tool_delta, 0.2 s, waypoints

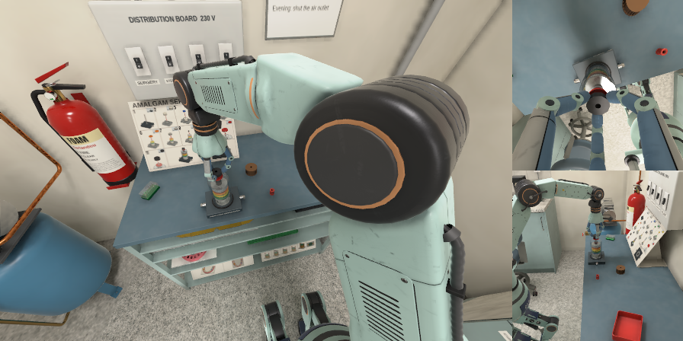R -127 391 377, -1 100 -1, 81 0 -58, 30, tips 0 -22 146, 19 12 146, -22 12 146. Base. Head -11 46. Camera 573, 0 72 70, 100 0 0

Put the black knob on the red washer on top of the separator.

R501501501500500495506t500496500i503502500m496502500 B500500500 E499500
